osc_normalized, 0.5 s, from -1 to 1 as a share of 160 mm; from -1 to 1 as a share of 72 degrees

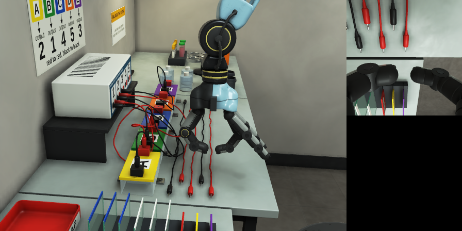R 462 488 120, -7 12 -99, -95 -32 3, 15, tips 0 -20 158, 30 124 157, 0 18 160, -30 125 157. Base. Camera 214 1235 550, 39 -83 -39, -90 -44 2

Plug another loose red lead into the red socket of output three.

[-0.038, 0.025, -0.329, -0.013, -0.006, 0.033, 0.80, 0.000, 0.000, 0.000, 0.000, 0.000, 0.000, 0.000, 0.000, 0.000, 0.000, 0.000, 0.000, 0.000, 0.000, 0.000]
